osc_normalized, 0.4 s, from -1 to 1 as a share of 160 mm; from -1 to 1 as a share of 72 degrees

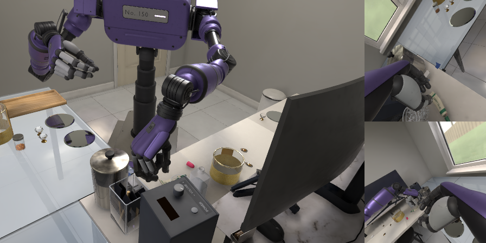R 649 -166 307, 9 91 -42, 100 -9 2, 23, tips 26 57 218, 41 107 219, 11 106 219, -17 70 115, -37 68 104. L 1015 198 80, 1 34 -94, -47 83 29, 23, tips 26 -57 218, 42 -106 219, 11 -107 220, -17 -70 115, -38 -68 104. Camera 1797 235 806, -85 3 -53, -4 99 11

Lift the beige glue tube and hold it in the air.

[0.000, 0.000, 0.000, 0.000, 0.000, 0.000, 0.72, 0.000, 0.000, 0.000, 0.000, 0.000, 0.000, 0.000, 0.000, 0.000, 0.000, 0.000, 0.000, 0.000, 0.000, 0.000, 0.004, 0.060, -0.181, 0.000, 0.000, 0.000, 0.72, 0.000, 0.000, 0.000, 0.000, 0.000, 0.000, 0.000, 0.000, 0.000, 0.000, 0.000, 0.000, 0.000, 0.000, 0.000]
